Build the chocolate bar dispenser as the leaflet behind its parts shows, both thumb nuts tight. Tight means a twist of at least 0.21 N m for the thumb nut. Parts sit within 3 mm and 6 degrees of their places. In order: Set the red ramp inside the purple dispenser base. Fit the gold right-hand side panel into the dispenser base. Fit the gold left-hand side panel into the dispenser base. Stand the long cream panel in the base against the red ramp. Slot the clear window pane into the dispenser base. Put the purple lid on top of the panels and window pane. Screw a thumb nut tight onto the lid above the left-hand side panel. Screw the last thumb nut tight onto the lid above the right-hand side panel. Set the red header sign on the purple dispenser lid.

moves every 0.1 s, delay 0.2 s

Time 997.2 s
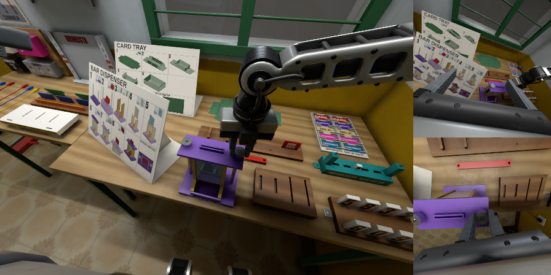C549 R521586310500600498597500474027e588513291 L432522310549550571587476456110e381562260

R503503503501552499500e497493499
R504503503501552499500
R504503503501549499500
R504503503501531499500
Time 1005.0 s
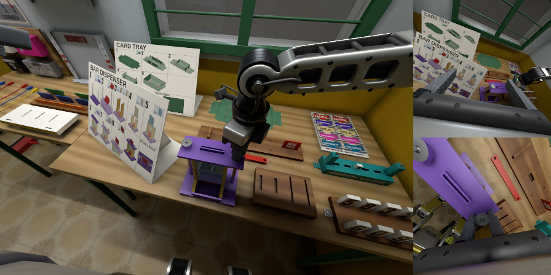C549 R521587309502600498576500565027e588517291 L432521310549550571587476456110e381561259

R502499502501554499500
R502499502501553499500
R502499503501553499500
R502499503501554499500e497492499
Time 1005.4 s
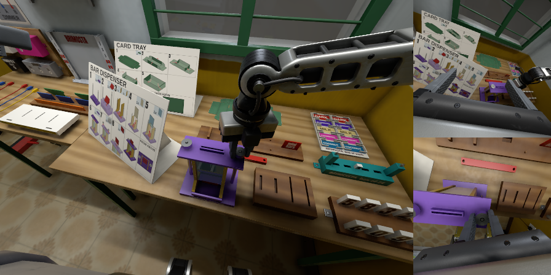C549 R521587309500600498600499492027e589515291 L432522310549550571587476456110e381561259

R502499503501554499500
R502500502502553498500
R501500502501553499500
R501500503501548499500
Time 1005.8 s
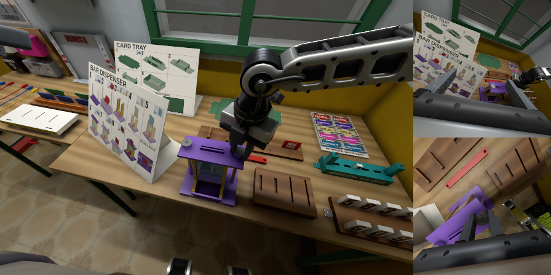C549 R521587310499600498565499424027e588512290 L432521310549550571587476456110e381561259

R502499503501530499500
hold
hold
R500500500500500500500
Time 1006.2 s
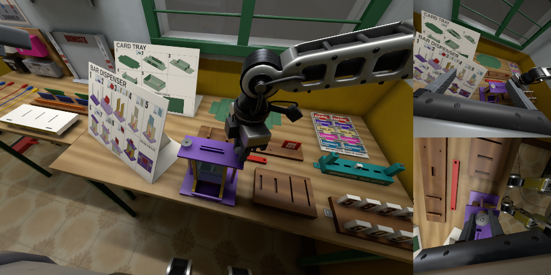C549 R521587309500600499516499401027e588511290 L432521310549550571587476456110e381561259

hold
hold
hold
hold
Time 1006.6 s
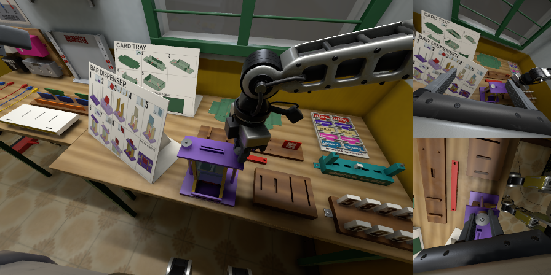C549 R521587309500600499517499401027e588511290 L432521310549550571587476456110e381561259

R501500501500501500511
hold
hold
hold
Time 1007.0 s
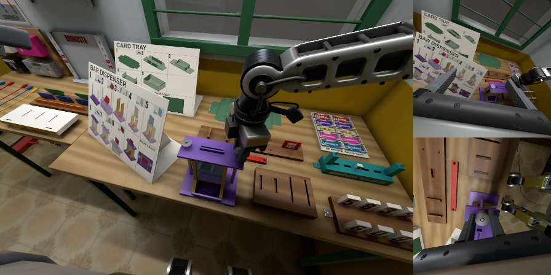C549 R521587309500600499516499401038e588511290 L432521310549550571587476456110e381561259

R500500500500491500500
R500500501500471500500
R501499502500455500500
R501499501500449500500
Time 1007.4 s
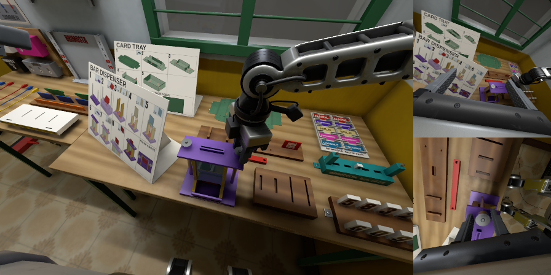C549 R522587310500600499527499404038e588511290 L432521310549550571587476456110e381561259

R500500500500448500500
R500501500500448500500
R500501500499448499500e500502501
R500500500499448500500
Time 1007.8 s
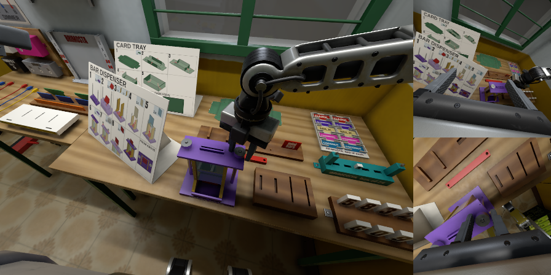C549 R522587310501600499591499458038e589515290 L432521310549550571587476456110e381561259

R500499500499448500500
R500500500500449500500
R500500500500449500500
R500500500499448500500
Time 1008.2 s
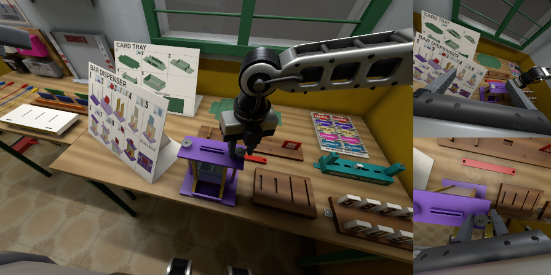C549 R522586310502600499594499534038e589516291 L432521310549550571587476456110e381561259

R500500500499448500500e501501500
R500500500499448500500
R500500500500448500500
R500500500500448500500
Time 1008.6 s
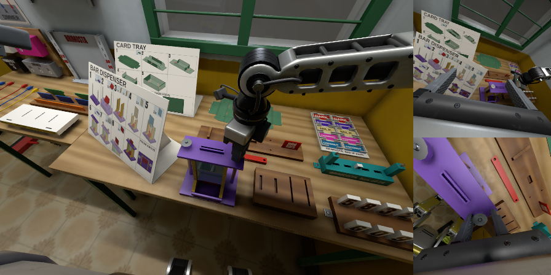C549 R522587310502600499551499586038e589518291 L432521310549550571587476456110e381561259

R500500500499449500500
R500500500499449500500e500501500
R500500500499448500500
R500500500499448500500
